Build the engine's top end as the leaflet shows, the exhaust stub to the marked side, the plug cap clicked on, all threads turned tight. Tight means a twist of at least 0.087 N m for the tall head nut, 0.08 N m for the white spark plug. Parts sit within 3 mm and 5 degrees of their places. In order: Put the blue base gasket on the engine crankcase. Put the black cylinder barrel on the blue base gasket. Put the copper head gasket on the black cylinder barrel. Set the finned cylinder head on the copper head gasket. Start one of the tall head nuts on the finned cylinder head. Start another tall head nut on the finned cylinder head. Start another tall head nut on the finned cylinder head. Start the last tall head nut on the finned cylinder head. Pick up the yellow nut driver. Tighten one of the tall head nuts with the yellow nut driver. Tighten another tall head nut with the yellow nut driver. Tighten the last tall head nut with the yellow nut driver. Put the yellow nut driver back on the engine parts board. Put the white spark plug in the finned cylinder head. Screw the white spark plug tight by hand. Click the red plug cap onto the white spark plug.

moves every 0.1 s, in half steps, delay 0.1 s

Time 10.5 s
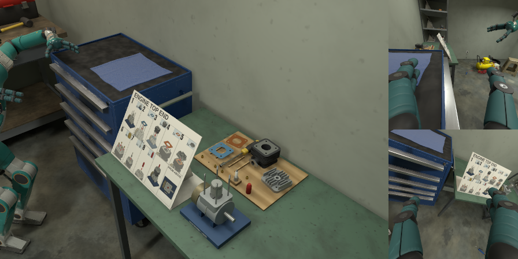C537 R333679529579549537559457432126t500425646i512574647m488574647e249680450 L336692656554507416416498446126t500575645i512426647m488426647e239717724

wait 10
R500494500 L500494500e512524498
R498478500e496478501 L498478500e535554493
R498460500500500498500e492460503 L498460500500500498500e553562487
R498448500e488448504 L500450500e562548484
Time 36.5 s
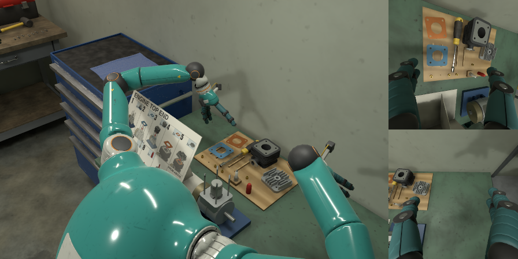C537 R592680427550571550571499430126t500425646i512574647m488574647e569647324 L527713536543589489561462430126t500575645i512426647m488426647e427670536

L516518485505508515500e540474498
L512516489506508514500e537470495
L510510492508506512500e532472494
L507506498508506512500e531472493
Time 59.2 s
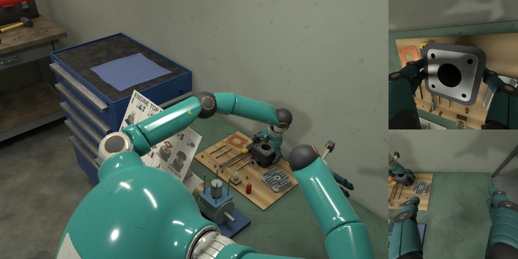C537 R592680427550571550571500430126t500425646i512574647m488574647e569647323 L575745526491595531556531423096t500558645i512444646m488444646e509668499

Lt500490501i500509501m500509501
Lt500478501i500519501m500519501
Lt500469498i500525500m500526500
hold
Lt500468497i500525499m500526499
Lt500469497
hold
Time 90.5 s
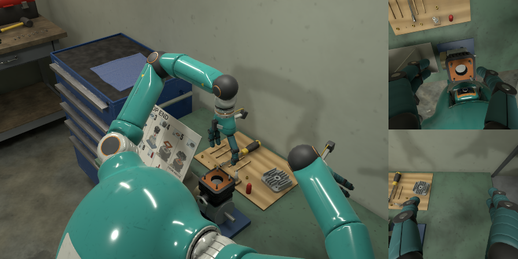C537 R592680427550571550571500430126t500425646i512574647m488574647e569647323 L526689463503600499542498409096t500558646i512445647m488445647e473640517

L576508544504548493500
L572524543504548493500
L569536541502548491500
L561548537500548492500
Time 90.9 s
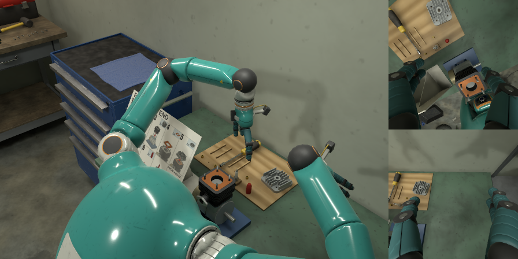C537 R592680427550571550571499430126t500425646i512574647m488574647e569647323 L543690472508600498508498400110t500564645i512437647m488437647e480647518

L553552531498544493500
L538544524500532494500
L523528513501520496500
L512512505500510497500
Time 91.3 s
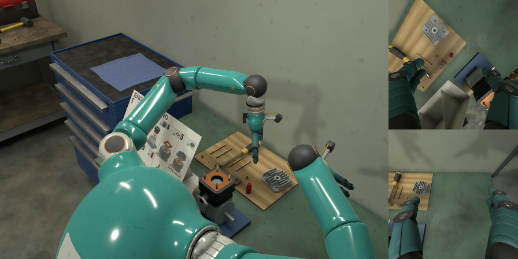C537 R592680427550571550571500430126t500425646i512574647m488574647e569647323 L554700479511599494477497403111t500565645i512437647m488437647e484656520

L501504501
hold
hold
L500500500e497490497
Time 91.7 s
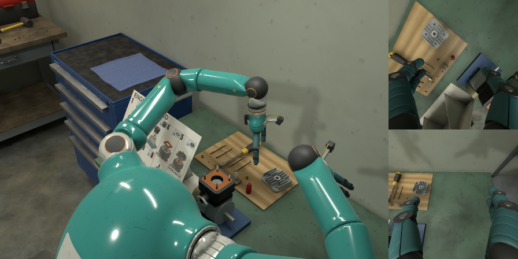C537 R592680427550571550571500430126t500425646i512574647m488574647e569647323 L556702480512599493473497404111t500565645i512437647m488437647e484658520

Le491470492
Le485454487
Le484446482
L500498500e485446478
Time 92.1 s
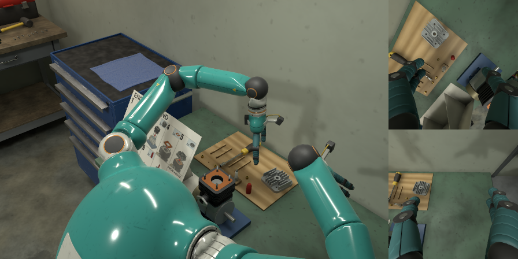C537 R592680427550571550571500430126t500425646i512574647m488574647e569647323 L556702480512599494473497404111t500565645i512437647m488437647e483652519

Le485446475
Le486448471
Le486448468
Le490452467
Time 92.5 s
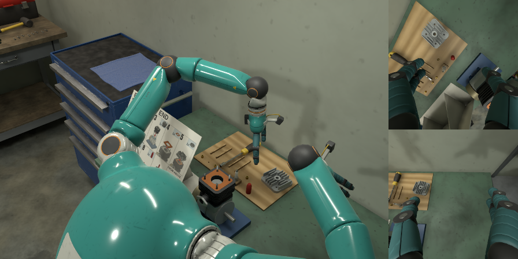C537 R592680427550571550571500430126t500425646i512574647m488574647e569647323 L556702480512599494473497404111t500565645i512437647m488437647e480641514

L501498499e490454464
Le492456461
Le494458459
L500496500e494460456
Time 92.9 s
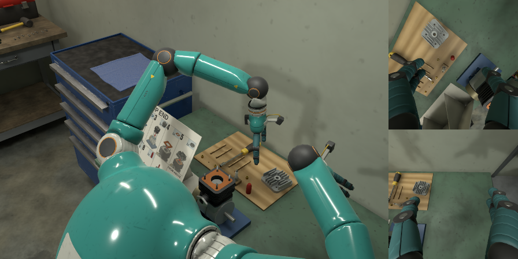C537 R592680427550571550571500430126t500425646i512574647m488574647e569647323 L556702479512599494473497404111t500565645i512437647m488437647e478631506

Le496470466
hold
hold
L500502500500502500500
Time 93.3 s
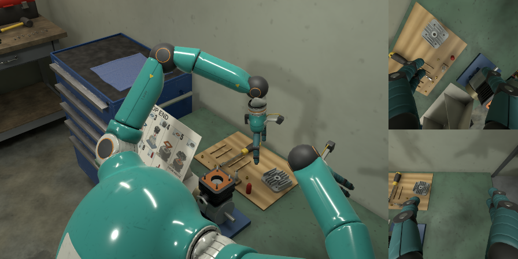C537 R592680427550571550571500430126t500425646i512574647m488574647e569646323 L556701479512599494473497404111t500565645i512437647m488437647e477625499

hold
L500500500
L503506503499502499500
L510516507500508497500
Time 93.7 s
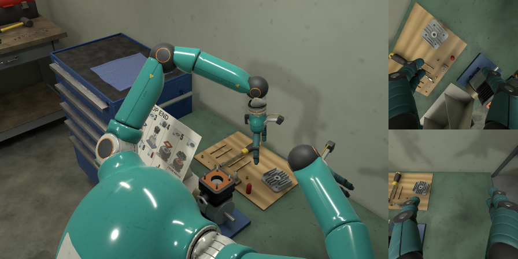C537 R592680427550571550571500430126t500425646i512574647m488574647e569647323 L556702479512599494472497404111t500565645i512437647m488437647e477625499

L522530515500518497500e520538529
L535544521498528496500e529562545
L542556528498534496500e536570544
L544558529498538496500e537562528
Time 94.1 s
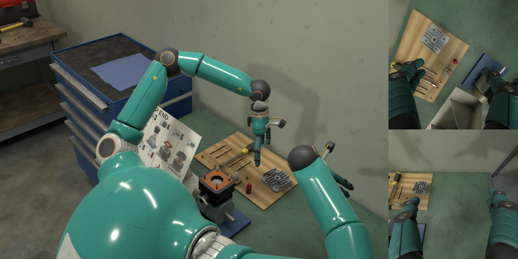C537 R592680427550571550571500430126t500425646i512574647m488574647e569647323 L560708482513599491461497408111t500565645i512437647m488437647e481632505

L544558526500540494500
L544560526498538493500
L545560528498538493500
L544562529497538494500
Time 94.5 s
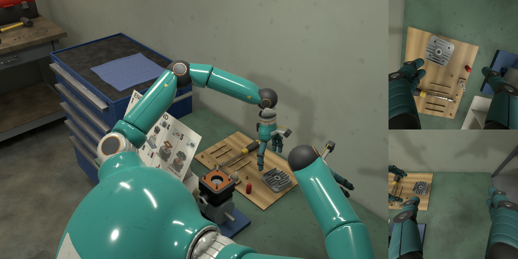C537 R592680427550571550571500430126t500425646i512574647m488574647e569647323 L570720487514598486436498423111t500565645i512437647m488437647e489646510

L542564525498538496500
L541566523500534494500
L531558517500524494500
L516542509500512497500
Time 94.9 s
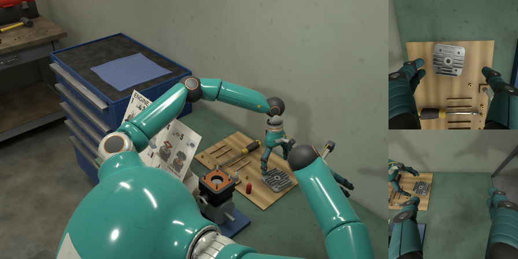C537 R592680427550571550571500430126t500425646i512574647m488574647e569647323 L579734493513597480418499443111t500565645i512437647m488437647e498661511

L506522503
L500506500
hold
hold
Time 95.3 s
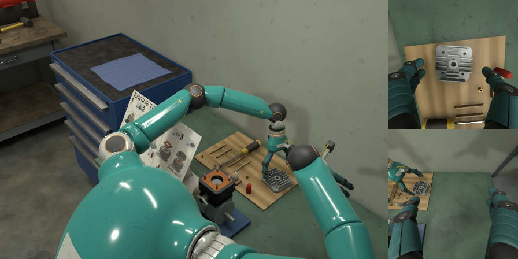C537 R592680427550571550571500430126t500425646i512574647m488574647e569647323 L581740494513597479415500448111t500565645i512437647m488437647e500666510

hold
L500500500e503488494
Re499496499 Le505476486
Le508472480
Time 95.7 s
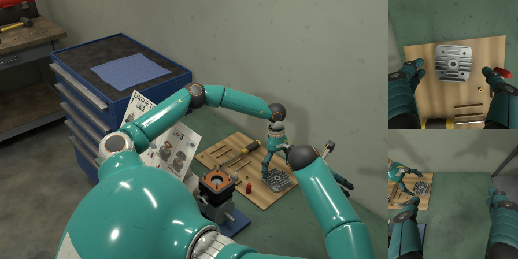C537 R592680427550571550571500430126t500425646i512574647m488574647e569646323 L581739494513597479415500448111t500565645i512437647m488437647e500665510

Le508476480
L501496499e503472479
Le503478481
hold
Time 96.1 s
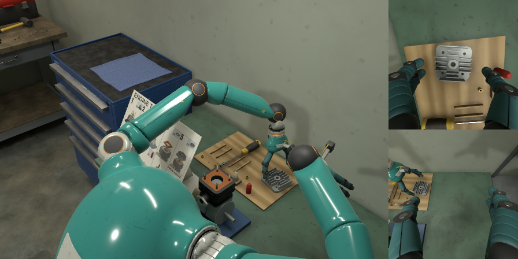C537 R592680427550571550571500430126t500425646i512574647m488574647e569647323 L581740494513597479415500448111t500565645i512437647m488437647e501660506

hold
L501500501
hold
L500500500
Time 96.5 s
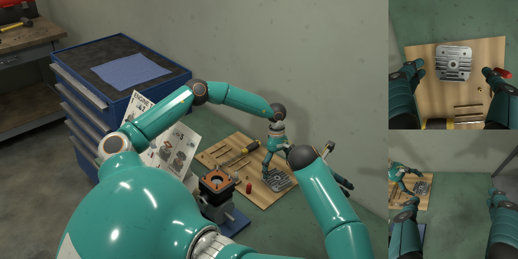C537 R592680427550571550571500430126t500425646i512574647m488574647e569647323 L581740494513597479415500448111t500565645i512437647m488437647e502658504

L500504500
L500508500500502500500
L501518499
L503532497e501528511
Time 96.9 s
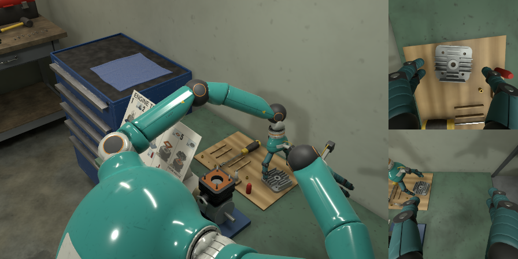C537 R592680427550571550571500430126t500425646i512574647m488574647e569647323 L581741494513597479414500448111t500565645i512437647m488437647e502659504

L501538499e502528510
L501536501
L500526500
L500518500
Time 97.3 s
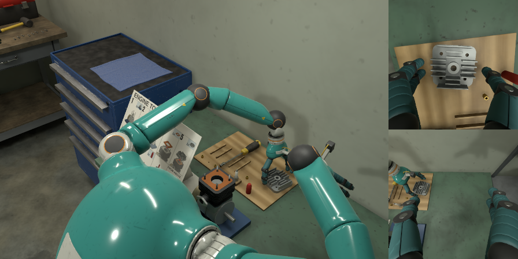C537 R592680427550571550571500430126t500425646i512574647m488574647e569647323 L581748493513597479414500448111t500565645i512437647m488437647e503664506

L500508500
hold
L500500500
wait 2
Lt500493501i500504500m500504500
hold
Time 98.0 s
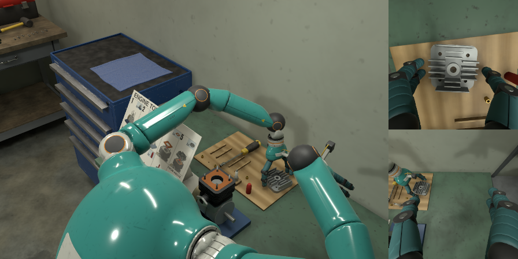C537 R592680427550571550571500430126t500425646i512574647m488574647e569647323 L581750493513597479414500448111t500565645i512437647m488437647e503666506

Lt500495500i500504500m500504500
Li500504500m500504500
Li500504500m500504500
Lt500499500i500504500m500504500
Lt500497500i500504500m500504500
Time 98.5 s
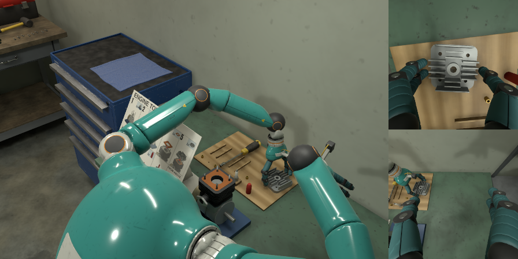C537 R592680427550571550571500430126t500425646i512574647m488574647e569647323 L581750493513597479414500448098t500558646i512443647m488443647e503666506

Lt500496500i500505500m500504500
Li500505500m500504500
Lt500497500i500505500m500504500
Lt500497500i500499500m500504500
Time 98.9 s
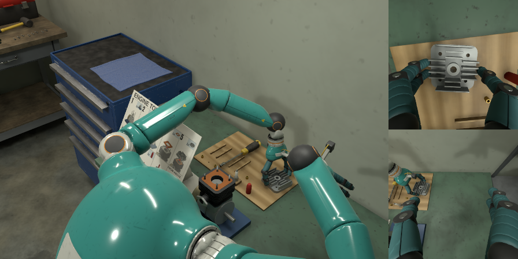C537 R592680427550571550571500430126t500425646i512574647m488574647e569647323 L581750493513597479414500448090t500555646i512448647m488448647e503666506

Lt500497500i500499500m500499500
Lt500494500i500506500m500505500
Lt500485500i500514500m500513500
Lt500477499i500520499m500520499
hold
Lt500476498i500520499m500520499
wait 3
L500496500
L500486500
